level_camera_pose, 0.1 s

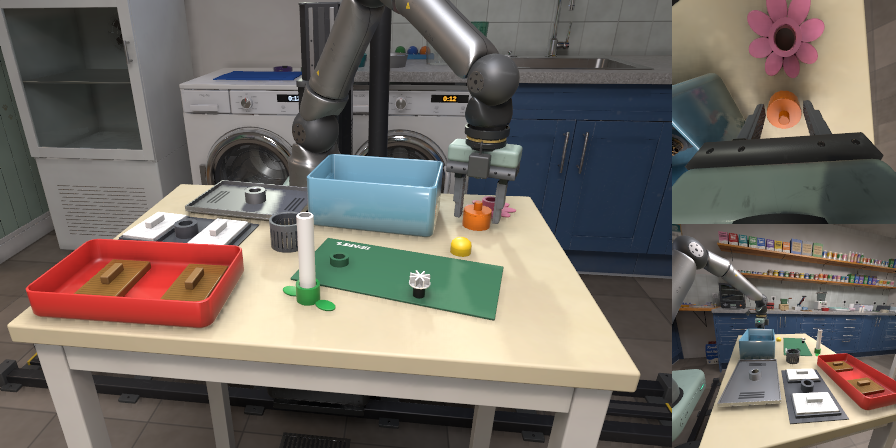R 242 336 783, 0 100 1, 89 0 -45, 54. Camera 360, 0 41 91, 100 1 0
R561584446500600501589500455054

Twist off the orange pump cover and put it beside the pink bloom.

R561584446500600500589500455063
